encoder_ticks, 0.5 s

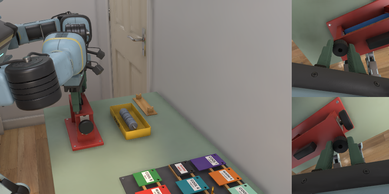R joints 127 21 -90 110 -82 90 -89, 421 -38 953, 0 0 -100, -4 -100 0, 29. L joints 124 36 -87 119 96 -93 63, 420 121 953, 0 0 -100, -35 -94 0, 29. Torso joints 382. Base. Camera 564 -938 1381, 9 91 -41, 100 -10 0
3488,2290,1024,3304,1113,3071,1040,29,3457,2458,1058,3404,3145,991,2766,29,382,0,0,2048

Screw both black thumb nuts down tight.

3520,2287,989,3305,1132,3040,1790,23,3429,2457,1087,3406,3130,966,2018,23,382,0,0,2048
